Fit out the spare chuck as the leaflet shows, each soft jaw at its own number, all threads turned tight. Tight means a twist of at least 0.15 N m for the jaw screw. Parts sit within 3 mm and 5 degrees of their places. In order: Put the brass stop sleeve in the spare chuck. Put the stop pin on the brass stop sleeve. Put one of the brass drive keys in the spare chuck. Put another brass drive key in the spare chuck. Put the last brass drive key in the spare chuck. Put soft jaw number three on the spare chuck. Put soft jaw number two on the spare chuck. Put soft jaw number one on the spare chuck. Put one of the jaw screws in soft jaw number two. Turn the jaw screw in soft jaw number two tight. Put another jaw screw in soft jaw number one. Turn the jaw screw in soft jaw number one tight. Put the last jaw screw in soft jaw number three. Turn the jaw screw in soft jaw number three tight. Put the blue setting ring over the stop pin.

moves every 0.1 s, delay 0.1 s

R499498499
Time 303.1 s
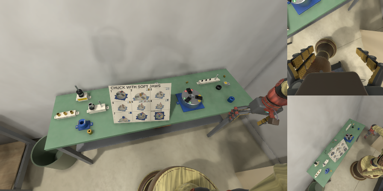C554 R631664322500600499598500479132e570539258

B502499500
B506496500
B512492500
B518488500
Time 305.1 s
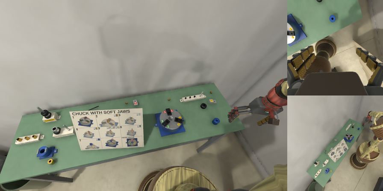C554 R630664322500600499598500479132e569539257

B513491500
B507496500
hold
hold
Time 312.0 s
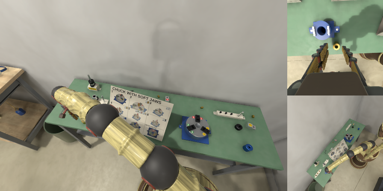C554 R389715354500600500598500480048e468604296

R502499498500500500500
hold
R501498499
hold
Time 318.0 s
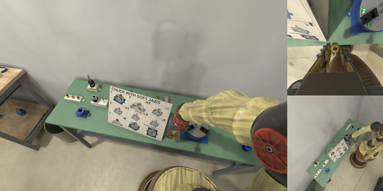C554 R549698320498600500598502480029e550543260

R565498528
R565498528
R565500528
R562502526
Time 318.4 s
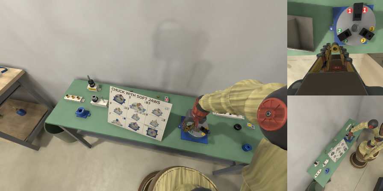C554 R574698331498600500598502480029e559545270

R555503524
R540506517
R525508511
R511506504
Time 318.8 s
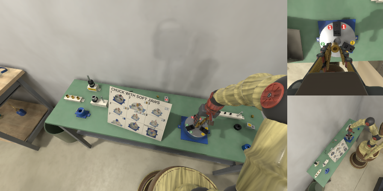C554 R590702338499600500598501480029e566550277

hold
hold
hold
hold
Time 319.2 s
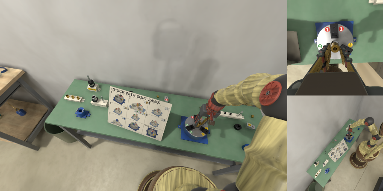C554 R591702338500600500598500480029e567550278

R501499500
hold
R501499500
R500499500
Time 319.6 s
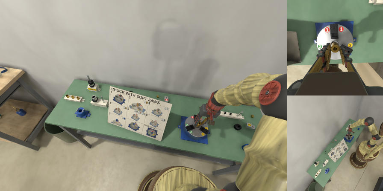C554 R591703339500600500598500480029e567550278

R500499500
hold
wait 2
R500499499
R500501499
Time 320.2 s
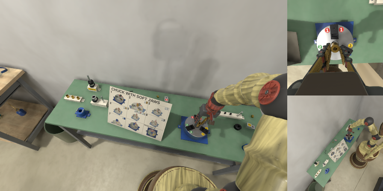C554 R591703339500600500598500480029e567551279

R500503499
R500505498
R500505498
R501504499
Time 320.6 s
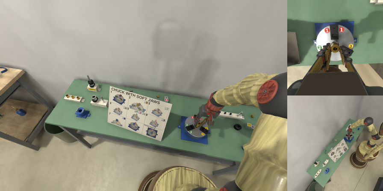C554 R591705339500600500598500480029e568552280

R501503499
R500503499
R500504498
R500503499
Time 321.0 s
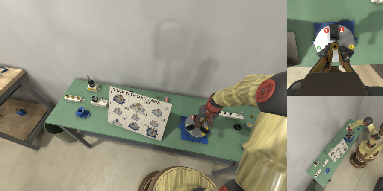C554 R591707339500600500598500480018e568553282

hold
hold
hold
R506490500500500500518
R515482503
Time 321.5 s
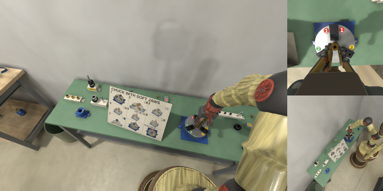C554 R592707339500600500598500480018e568553281

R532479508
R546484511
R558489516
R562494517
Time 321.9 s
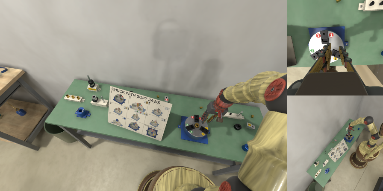C554 R608700344499600500598501480034e575553282

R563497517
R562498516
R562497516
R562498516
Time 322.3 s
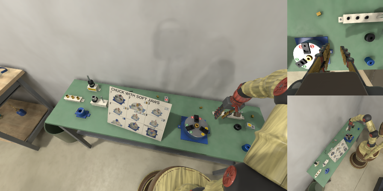C554 R633700350498600499598501480036e587560287

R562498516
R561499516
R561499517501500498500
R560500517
